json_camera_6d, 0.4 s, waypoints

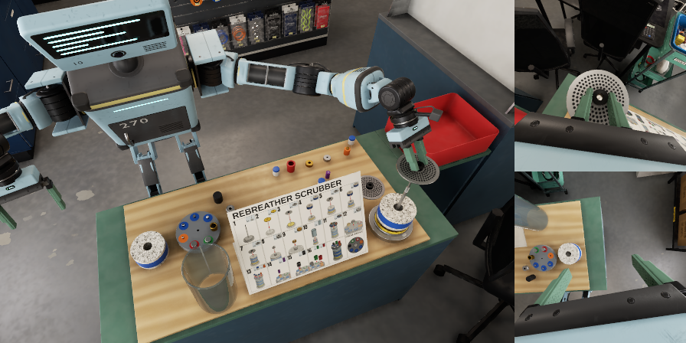R -562 108 858, 16 78 61, -89 38 -25, 110. L 452 -23 942, 40 88 25, -83 46 -31, 27. Base. Camera 1084, -5 -62 -78
{"right": {"position": [-0.562, 0.108, 0.858], "rotation": [0.424, 0.504, -0.753, -0.891, 0.380, -0.247], "gripper": 0.110}, "left": {"position": [0.452, -0.023, 0.942], "rotation": [0.390, 0.082, -0.917, -0.829, 0.464, -0.311], "gripper": 0.027}, "base": [0.000, 0.000, 0.000]}

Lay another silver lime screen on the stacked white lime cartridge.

{"right": {"position": [-0.562, 0.108, 0.858], "rotation": [0.423, 0.504, -0.753, -0.891, 0.380, -0.247], "gripper": 0.110}, "left": {"position": [0.459, 0.062, 1.044], "rotation": [0.390, 0.082, -0.917, -0.829, 0.463, -0.312], "gripper": 0.017}, "base": [0.000, 0.000, 0.000]}
